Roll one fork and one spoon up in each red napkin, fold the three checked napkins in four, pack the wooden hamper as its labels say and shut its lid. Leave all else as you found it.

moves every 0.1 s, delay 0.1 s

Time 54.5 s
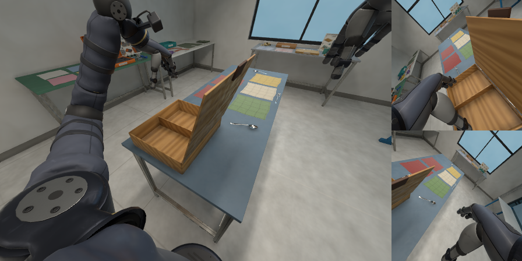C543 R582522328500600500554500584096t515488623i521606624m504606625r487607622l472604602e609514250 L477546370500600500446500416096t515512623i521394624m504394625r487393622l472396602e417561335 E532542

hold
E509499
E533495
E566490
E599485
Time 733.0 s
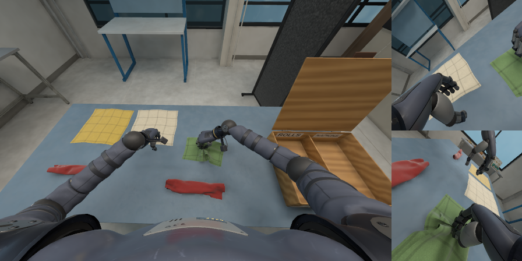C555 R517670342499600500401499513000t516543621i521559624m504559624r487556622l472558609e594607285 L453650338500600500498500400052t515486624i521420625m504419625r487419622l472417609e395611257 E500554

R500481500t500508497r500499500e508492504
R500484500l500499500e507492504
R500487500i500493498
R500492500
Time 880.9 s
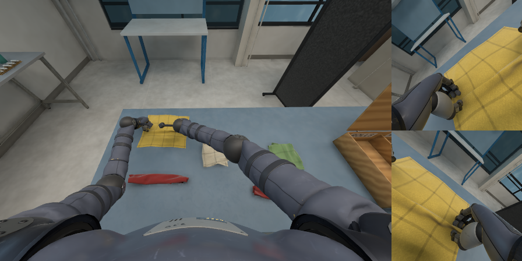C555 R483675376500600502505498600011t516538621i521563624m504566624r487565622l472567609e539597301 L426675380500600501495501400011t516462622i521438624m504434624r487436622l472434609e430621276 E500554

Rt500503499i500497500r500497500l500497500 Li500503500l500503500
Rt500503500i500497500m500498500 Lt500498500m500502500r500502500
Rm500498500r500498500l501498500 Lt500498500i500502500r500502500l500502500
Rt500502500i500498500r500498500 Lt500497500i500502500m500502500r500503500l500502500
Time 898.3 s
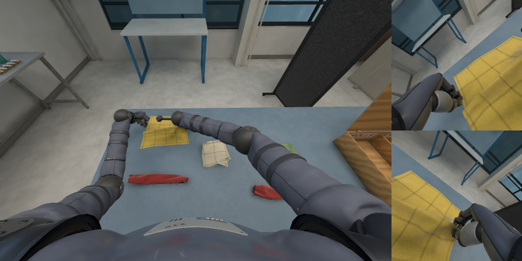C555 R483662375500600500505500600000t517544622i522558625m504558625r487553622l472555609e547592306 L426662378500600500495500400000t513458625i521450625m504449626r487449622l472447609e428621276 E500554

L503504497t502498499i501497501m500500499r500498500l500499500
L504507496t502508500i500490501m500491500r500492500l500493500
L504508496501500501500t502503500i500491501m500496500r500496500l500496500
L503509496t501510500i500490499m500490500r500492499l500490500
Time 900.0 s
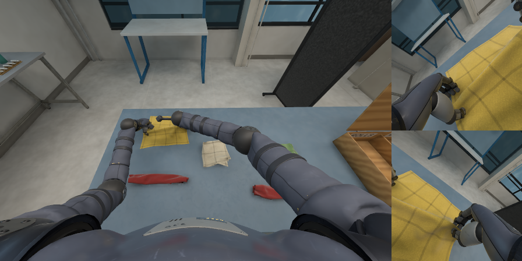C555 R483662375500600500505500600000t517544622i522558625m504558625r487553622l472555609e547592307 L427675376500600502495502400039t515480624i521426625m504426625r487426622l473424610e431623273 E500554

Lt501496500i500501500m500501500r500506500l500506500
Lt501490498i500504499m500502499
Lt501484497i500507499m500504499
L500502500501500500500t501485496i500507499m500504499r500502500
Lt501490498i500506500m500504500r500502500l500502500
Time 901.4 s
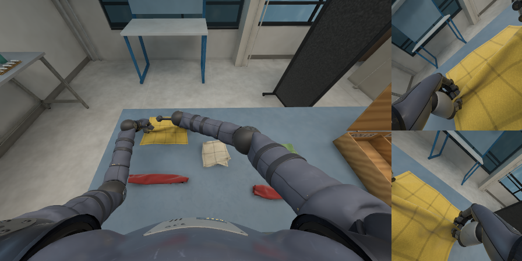C555 R483662375500600500505500600000t517544622i522558625m504558625r487553622l472555609e547592306 L427675376500600503495503400007t516459621i521438624m504437624r487438622l472436609e431623272 E500554

Lt500495499m500501500l500501500
Lm500502500r500501500
Li499506499l500502500
Lt501494499r500501500
Lt501494498m500502499r500502500
Lt501493498i500507498l500501500
Lm500502500r500502500l500502500
hold
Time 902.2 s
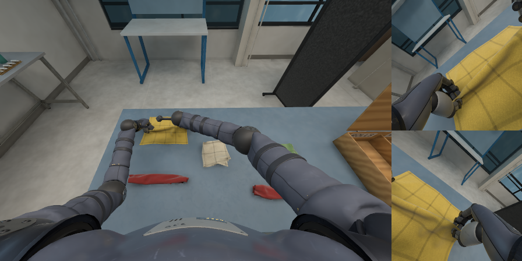C555 R483662375500600500505500600000t517544622i522558625m504558625r487553622l472555609e547592306 L427675376500600503495503400005t516459622i521438625m504440624r487442622l472440609e431623272 E500554

Lt501492497i499508498
Lm500501500
L500500500
L500499500m500502500r500501500l500501500
L500498500
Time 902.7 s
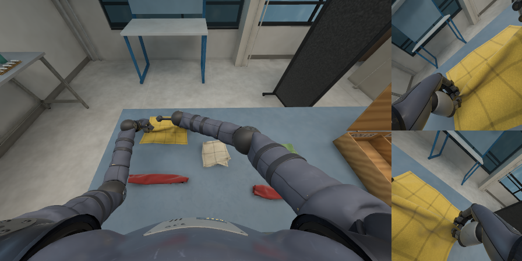C555 R483662375500600500505500600000t517544622i522558625m504558625r487553622l472555609e547592306 L427675376500600503495503400000t516456621i520442624m504441624r487443622l472441609e431623272 E500554

L500498500i500505498
Lt501494498r500501500
hold
hold
L500496501i500506498m500502499l500501500
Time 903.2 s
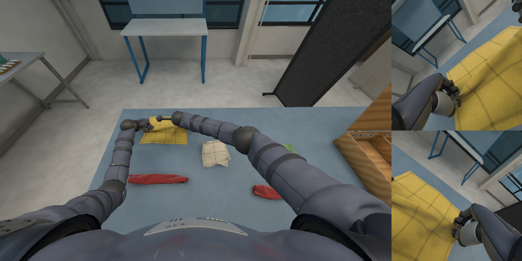C555 R483662375500600500505500600000t517544622i522558625m504558625r487553622l472555609e547592306 L427674376500600503495503400000t516455621i521441624m504442624r487444622l472442609e431623272 E500554

L499492502499500500500
L499489502
L499487503499501500500
L498486503499501500500
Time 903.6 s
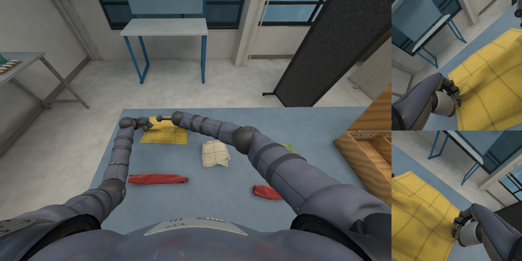C555 R483662375500600500505500600000t517544622i522558625m504558625r487553622l472555609e547592306 L427672377500600502495502400000t516455621i521441624m504442624r487444622l472443609e431623272 E500554

L498486503499501500500
L499487503
L499486503499500500500
L499488502
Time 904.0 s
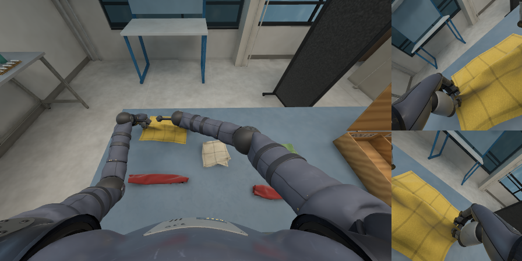C555 R483662375500600500505500600000t517544622i522558625m504558625r487553622l472555609e547592306 L426665378500600501493501400000t516455621i521441624m504442624r487444622l472443609e430622275 E500554

L499491502499501500500
L500495501
hold
L500500500
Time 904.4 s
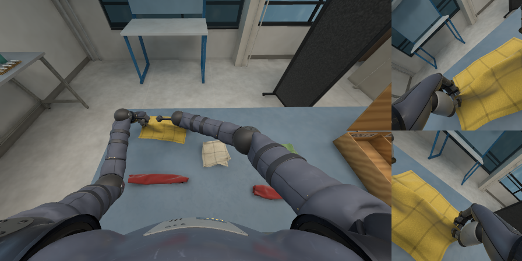C555 R483662375500600500505500600000t517544622i522558625m504558625r487553622l472555609e547592306 L426662379500600500493500400000t516455621i521441624m504442624r487444622l472443609e429620276 E500554

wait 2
L500503501
L500506502
L500508504
L500508505500501500500
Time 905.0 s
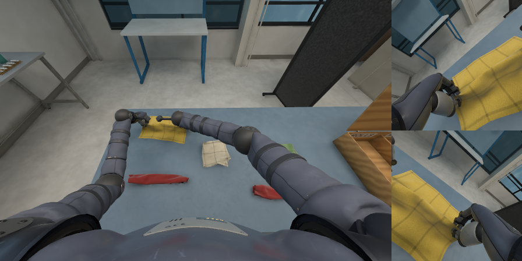C555 R483662375500600500505500600000t517544622i522558625m504558625r487553622l472555609e547592306 L426664380500600500493500400000t516455621i521441624m504442624r487444622l472443609e429620277 E500554

L501509506
L500509506
L500508507
L500507507
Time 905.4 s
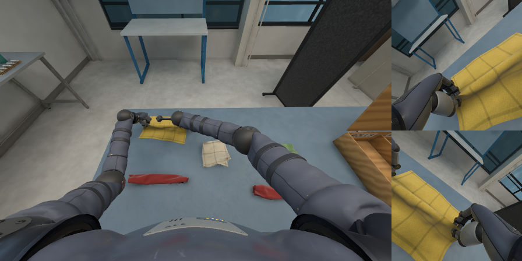C555 R483662375500600500505500600000t517544622i522558625m504558625r487553622l472555609e547592306 L426667382500600499492499400000t516455621i521441624m504442624r487444622l472443609e429619279 E500554

L501506506
L500504505
L500502503t500499500i500503499m500499500r500498500l500497500
Lt499508502i500498500m500496500r500494500l500494500
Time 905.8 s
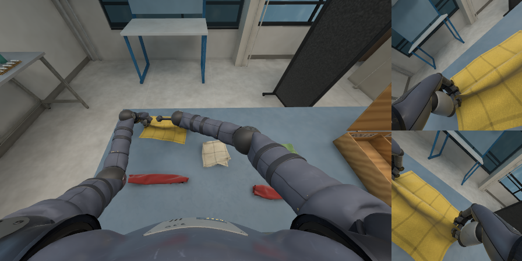C555 R483662375500600500505500600000t517544622i522558625m504558625r487553622l472555609e547592306 L426670384500600499492499400000t516455621i521441624m504442624r487444622l472443609e430617282 E500554

L500496500t499522503i500487501m500486501r500488500l500487501
L500492500t499514503i500494501m500495501r500493500l501493500
L500487499t500515502i500490501m500491501r500489500l500490500
L500483497500501500500t500516500i500486500m500487500r500485500l500485500
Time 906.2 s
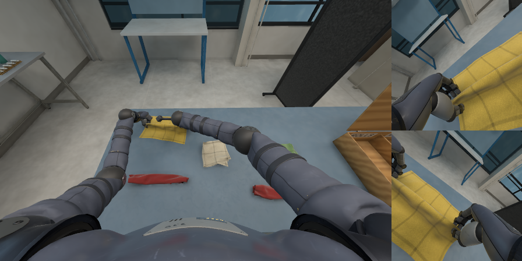C555 R483662375500600500505500600000t517544622i522558625m504558625r487553622l472555609e547592306 L426668385500600500492500400024t515471624i521433625m504432625r487435622l472432610e430617282 E500554

L500483497t500514500r500486500l500486500
L500486497500500500500
hold
L500498500
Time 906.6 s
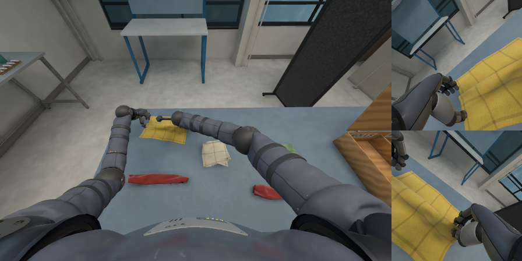C555 R483662375500600500505500600000t517544622i522558625m504558625r487553622l472555609e547592306 L426662384500600500491500400052t515486624i521420625m504420625r487420622l472417609e429618281 E500554

L500500500
hold
L500500500t500501500i500499500m500498500r500498500l500498500
L501503502500501500500
L502506504500502500500t500503500i500497500m500497500r500497500l500497500
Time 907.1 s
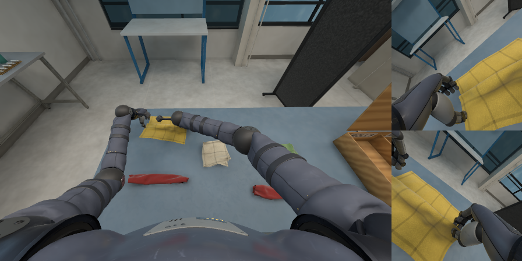C555 R483662375500600500505500600000t517544622i522558625m504558625r487553622l472555609e547592306 L426661384500600500491500400054t515488625i521419625m504419625r487418622l472416609e429618281 E500554

L503508505500503500500
L502510505501504500500t500503500i500497500m500497500r500497500l500497500
L502511504501504500500
L501512503500504500500t500502500i500498500
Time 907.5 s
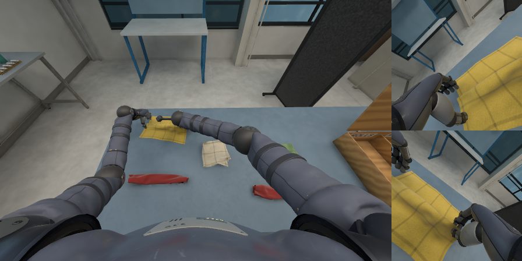C555 R483662375500600500505500600000t517544622i522558625m504558625r487553622l472555609e547592306 L427665386500600500487500401060t515490625i521416625m504416625r487415622l472413609e429616283 E500554

L501513503500504500500
L501513502501503500500
L501512501
L501512500500501500500
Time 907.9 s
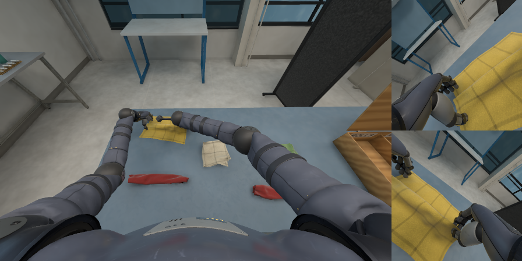C555 R483662375500600500505500600000t517544622i522558625m504558625r487553622l472555609e547592306 L427670387500600500481500402063t515492625i521414625m504415625r487414622l472411609e429615285 E500554

L500510500
L500508499t500504500i500496500m500496500r500496500l500497499
L500505498m500495500l500496499
L500502496r500496500
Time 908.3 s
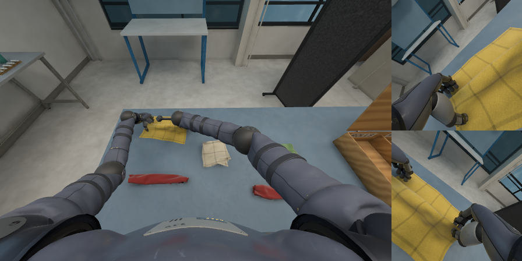C555 R483662375500600500505500600000t517544622i522558625m504558625r487553622l472555609e547592306 L427674387500600500481500402063t515492625i521414625m504414625r487414622l472411609e430615286 E500554

L499501494t500506500i500495500m501493500r500495500l500496498
L499501494i500496500
L499501495t500511499i500493500m501491500r500493500l500494497
L499501495i500496500r500496500l500494498
